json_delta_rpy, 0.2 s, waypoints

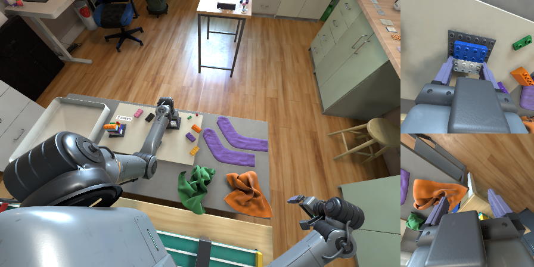R 531 -208 194, 0 0 -100, 0 -100 0, 94. L 351 568 38, 0 0 -100, 75 -67 0, 62. Base. Head 53 64. Camera 197 51 911, 26 36 -90, 80 -60 0

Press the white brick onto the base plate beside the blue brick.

{"right": {"position": {"x": -1.1, "y": -1.8, "z": 0.4}, "rotation": {"roll": -0.1, "pitch": 0.0, "yaw": 0.0}}, "left": {"position": {"x": -3.0, "y": -4.0, "z": -13.0}, "rotation": {"roll": 0.0, "pitch": 0.1, "yaw": 0.0}, "grip": 0.56}, "base": {"forward": -0.1, "left": 0.1, "turn_left": 0.0}}
